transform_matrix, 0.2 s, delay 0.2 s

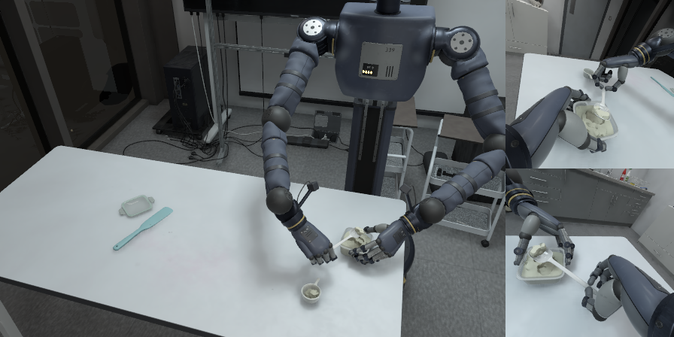R 631 -63 34, -26 22 -94, 61 80 2, 0, tips 18 36 107, 19 54 108, 6 43 69, -10 41 61, -21 40 55. L 553 22 35, -12 -81 -57, -99 15 0, 81, tips 16 2 125, 21 -96 126, 4 -92 125, -12 -90 121, -27 -89 109. Camera 1486 27 964, -76 -27 -59, -30 95 -4
right matrix: -0.751 0.606 -0.262 0.631 0.564 0.796 0.222 -0.063 0.343 0.019 -0.939 0.034; gripper: 0.000; thumb: 0.018 0.036 0.107; index: 0.019 0.054 0.108; middle: 0.006 0.043 0.069; ring: -0.010 0.041 0.061; little: -0.021 0.040 0.055
left matrix: -0.089 -0.988 -0.124 0.553 -0.564 0.153 -0.812 0.022 0.821 -0.003 -0.571 0.035; gripper: 0.081; thumb: 0.016 0.002 0.125; index: 0.021 -0.096 0.126; middle: 0.004 -0.092 0.125; ring: -0.012 -0.090 0.121; little: -0.027 -0.089 0.109

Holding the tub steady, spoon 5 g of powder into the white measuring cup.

right matrix: -0.751 0.606 -0.260 0.632 0.565 0.795 0.221 -0.064 0.341 0.019 -0.940 0.034; thumb: 0.018 0.040 0.105; index: 0.020 0.049 0.105
left matrix: -0.088 -0.988 -0.125 0.552 -0.564 0.153 -0.812 0.022 0.821 -0.001 -0.571 0.035; gripper: 0.067; thumb: 0.016 -0.008 0.126; index: 0.021 -0.091 0.126; middle: 0.004 -0.089 0.125; ring: -0.012 -0.088 0.122; little: -0.027 -0.091 0.109
